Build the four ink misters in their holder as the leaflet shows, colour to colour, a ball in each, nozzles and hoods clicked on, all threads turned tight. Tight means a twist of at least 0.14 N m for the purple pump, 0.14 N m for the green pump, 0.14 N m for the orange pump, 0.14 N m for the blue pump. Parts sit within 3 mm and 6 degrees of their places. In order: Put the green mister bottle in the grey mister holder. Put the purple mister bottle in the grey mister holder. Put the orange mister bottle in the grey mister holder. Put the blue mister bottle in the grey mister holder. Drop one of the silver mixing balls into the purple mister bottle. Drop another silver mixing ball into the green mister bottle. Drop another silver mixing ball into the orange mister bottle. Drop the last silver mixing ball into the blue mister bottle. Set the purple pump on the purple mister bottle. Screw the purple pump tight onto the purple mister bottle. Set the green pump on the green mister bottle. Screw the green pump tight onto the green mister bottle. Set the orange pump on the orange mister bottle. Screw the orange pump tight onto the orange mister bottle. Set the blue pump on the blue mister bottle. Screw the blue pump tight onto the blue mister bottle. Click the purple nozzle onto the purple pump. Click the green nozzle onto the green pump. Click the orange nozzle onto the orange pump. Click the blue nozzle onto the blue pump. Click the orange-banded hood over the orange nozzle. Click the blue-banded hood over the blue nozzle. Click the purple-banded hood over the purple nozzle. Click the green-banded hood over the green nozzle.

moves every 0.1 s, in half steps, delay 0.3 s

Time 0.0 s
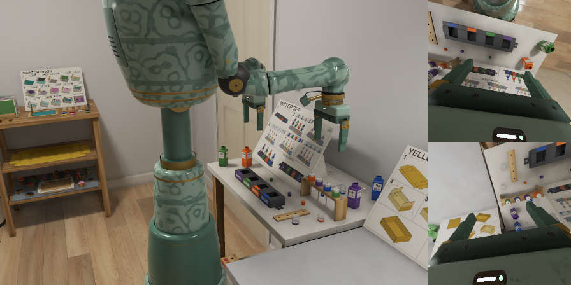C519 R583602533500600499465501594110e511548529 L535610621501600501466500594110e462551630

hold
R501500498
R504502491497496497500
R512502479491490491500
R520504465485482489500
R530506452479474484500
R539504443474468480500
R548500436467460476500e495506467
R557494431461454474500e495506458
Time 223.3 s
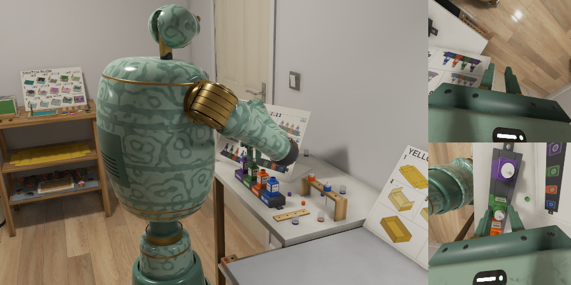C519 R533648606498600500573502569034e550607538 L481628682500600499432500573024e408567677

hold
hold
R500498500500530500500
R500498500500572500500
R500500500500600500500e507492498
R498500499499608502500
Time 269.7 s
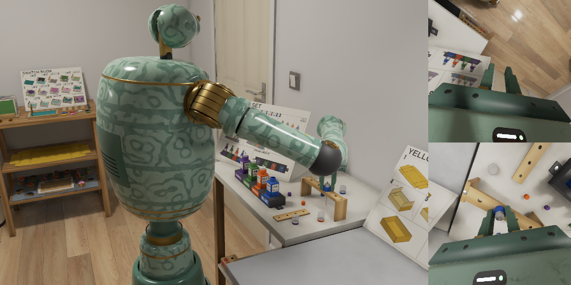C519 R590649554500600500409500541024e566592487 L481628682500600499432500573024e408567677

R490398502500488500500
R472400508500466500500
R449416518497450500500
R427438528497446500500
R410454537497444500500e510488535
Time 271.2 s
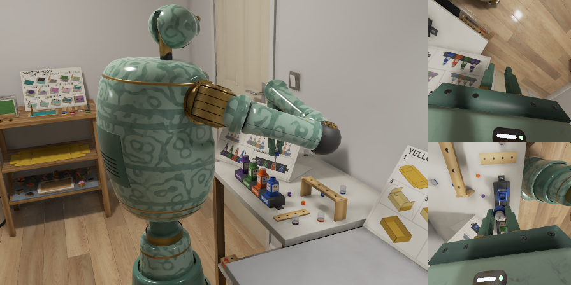C519 R548626572500600499418500443024e570588506 L481628682500600499432500573024e409567677

hold
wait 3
R497508495500500503500
R493518489502500504500
R495526491
R498530496
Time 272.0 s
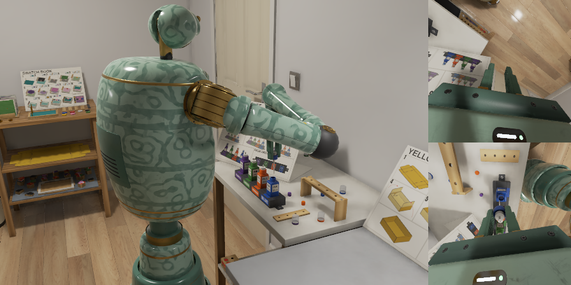C519 R547628572500600500419500441024e570590506 L481628682500600499432500573024e408567677

R501532498
R500532500
R500532500e484532494
R500532500
R500522500
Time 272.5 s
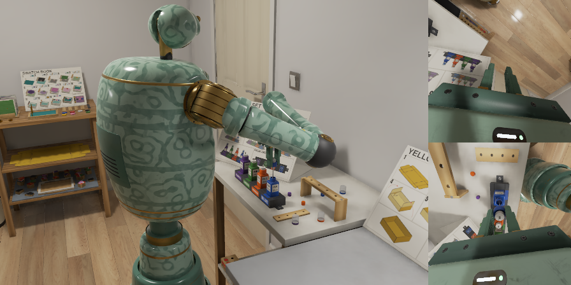C519 R547635571499600501419499441024e567596503 L481628682500600499432500573024e408567677

R500510500
hold
hold
hold
hold
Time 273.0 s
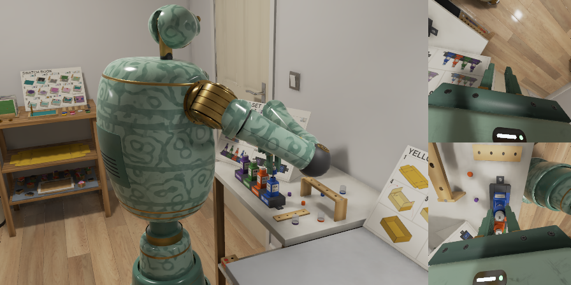C519 R547641571499600501419499441024e564601502 L481628682500600499432500573024e408568677

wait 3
R499510502
R499520502
R497518500
R498510499
hold
R500502500
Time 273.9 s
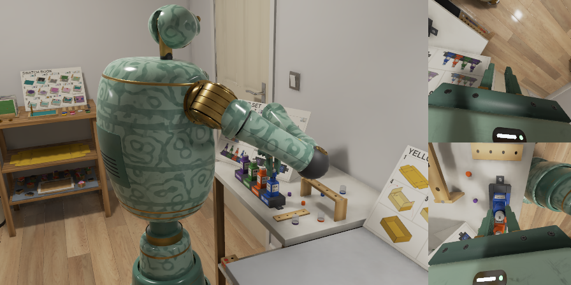C519 R546644571499600501419499441024e563603502 L481628682500600499432500573024e408568677

R500504500
hold
R500504500
R500506500
R498510499
R498512499
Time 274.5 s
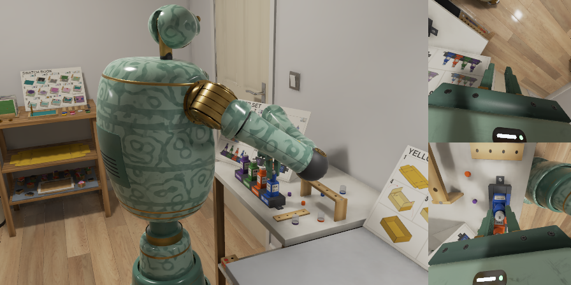C519 R546645571499600501419500441024e562603502 L481628682500600500432500573024e408568677

R500506500
hold
hold
hold
R500502500500542500500
R500502500500582500500e504494498
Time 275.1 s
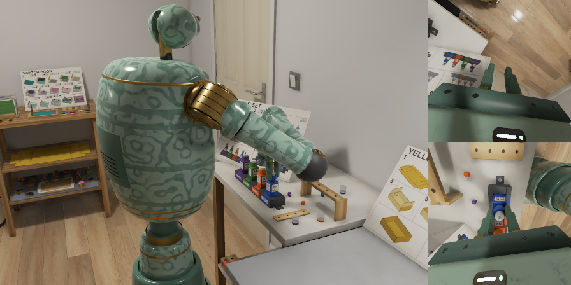C519 R546646571499600501419499441024e562604502 L481628682500600500432500573024e408568677

R500502500499600502500
R500502500500602503500
R500502500500600503500e505490497
R500502500500600503500
R497502500499602502500
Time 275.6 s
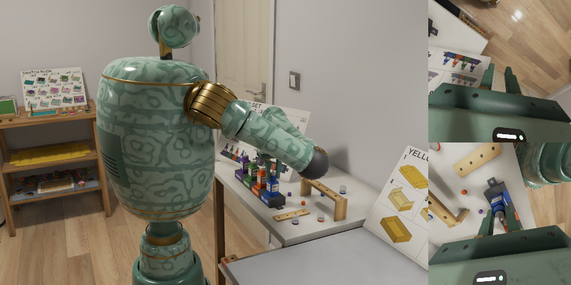C519 R546646571499600501400499503024e564601502 L481628682500600500432500573024e408568677

R497502500500602503500e506490499
R497502500500602503500
R497502500500600503500
R499502502502602504500e504492498
R499502502502594504500
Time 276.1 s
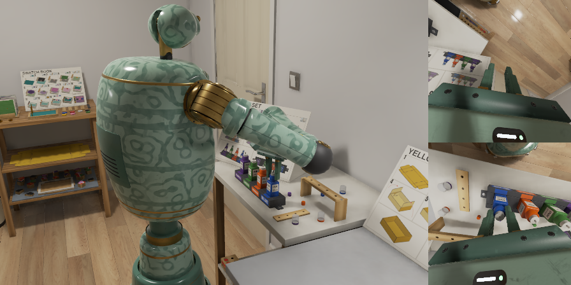C519 R547647571500600500451500587024e566598502 L481628682500600500432500573024e409567677

R499502502503560503500
hold
hold
hold
R500500500500500500500
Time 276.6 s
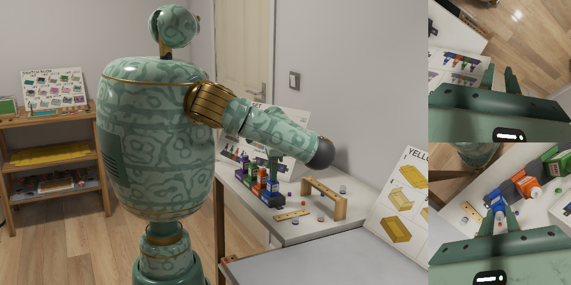C519 R546647571499600500503500600024e567595502 L481628682500600500432500573024e409567677

hold
hold
hold
hold
hold
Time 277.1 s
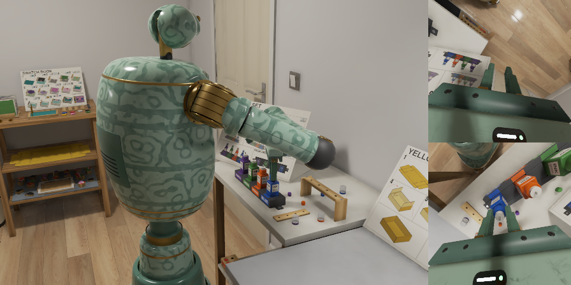C519 R546647571499600500503500600024e567595502 L481628682500600499432500573024e408567677

hold
hold
R500500500500500500510
hold
hold
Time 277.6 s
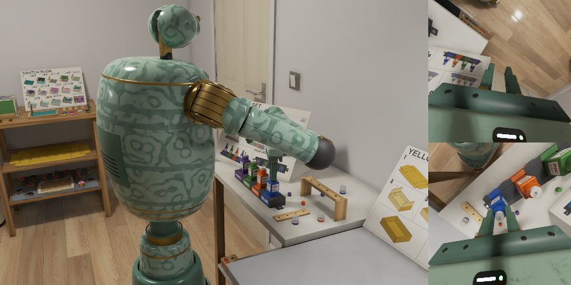C519 R546647571499600500503500600024e567595502 L481628682500600500432500573024e408567677

hold
R498498499
R498500499503472500500
R500502500503430500500
R500502500501402498500
R500500500500394497500e492516501
